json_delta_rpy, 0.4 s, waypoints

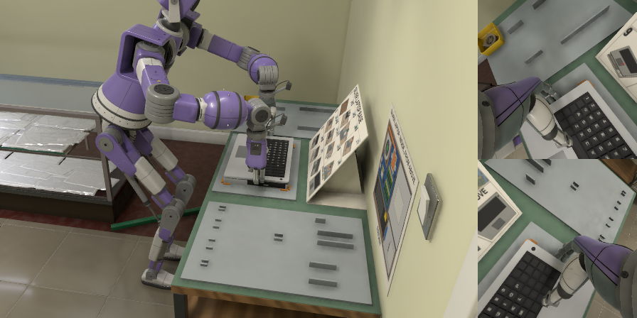R 487 -331 869, 0 60 -80, 2 -80 -60, 80, tips 15 -3 124, 23 92 126, 6 92 125, -10 40 66. L 484 -63 868, 2 -59 -80, 0 -80 59, 80, tips 15 2 124, 24 -92 126, 6 -92 125, -10 -40 66. Base. Camera 607 -1605 1654, -13 85 -51, 99 17 2

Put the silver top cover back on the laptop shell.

{"right": {"position": {"x": -10.6, "y": 3.3, "z": 14.8}, "rotation": {"roll": 0.6, "pitch": 0.1, "yaw": -0.1}, "grip": 0.84, "thumb": {"thumb_x": 0.1, "thumb_y": -0.3, "thumb_z": 0.0}, "index": {"index_x": -0.2, "index_y": 2.1, "index_z": 0.5}, "middle": {"middle_x": 0.0, "middle_y": 2.2, "middle_z": 0.0}, "ring": {"ring_x": 0.0, "ring_y": 0.2, "ring_z": -0.8}}, "left": {"position": {"x": -8.4, "y": -5.7, "z": 14.4}, "rotation": {"roll": -0.7, "pitch": 0.3, "yaw": 0.0}, "grip": 0.84, "thumb": {"thumb_x": 0.1, "thumb_y": -0.1, "thumb_z": 0.0}, "index": {"index_x": -0.1, "index_y": -1.1, "index_z": 0.2}, "middle": {"middle_x": 0.1, "middle_y": -2.7, "middle_z": -0.1}, "ring": {"ring_x": 0.0, "ring_y": -0.4, "ring_z": -0.6}}, "base": {"forward": 0.1, "left": 0.3, "turn_left": 0.0}}
